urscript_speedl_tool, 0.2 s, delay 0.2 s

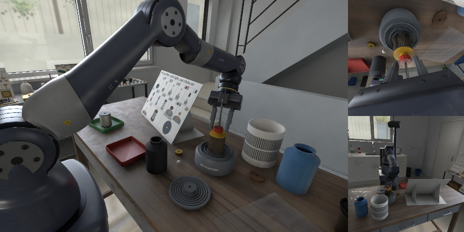R 167 278 549, -21 88 -42, 89 -1 -46, 43. Base. Camera 438, 1 40 92, 100 -3 0

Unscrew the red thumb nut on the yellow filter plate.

speedl(in_tool([0.002, -0.006, 0.002, 1.07, 0.02, 1.96]), a=5)
rq_move(155)
set_base([0.000, 0.000, 0.00])
